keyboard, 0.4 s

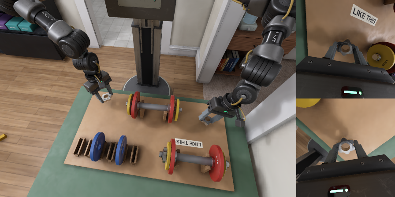R -213 620 427, 17 98 -14, -64 0 -77, 50. L 256 616 302, -36 93 -5, -93 -36 8, 50. Camera 1500, -1 83 56, 100 1 0

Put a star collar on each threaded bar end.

R> d16 r5 s10 k7 q13 l6 x10 L> a32 r9 w9 i2 q1 j16 x10
